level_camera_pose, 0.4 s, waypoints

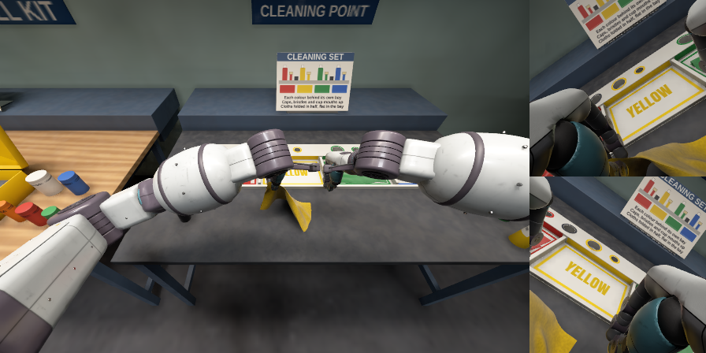R 216 470 420, 1 100 1, 0 -1 100, 0, tips 21 51 153, 30 65 155, 6 64 154. L 31 469 420, 0 100 0, 1 0 -100, 0, tips 22 -50 151, 30 -70 154, 6 -69 153. Base. Head 0 46. Camera 633, 0 72 70, 100 0 0
R554618355501600501500499600000t500500500i500500500m500500500 L508617355500600500501500400000t500500500i500500500m500500500 B500500500 E500500

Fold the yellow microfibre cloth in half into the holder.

R554617355501600501500499600000t501502499i500498499m500499500 Lt502487495i500511496m500505498
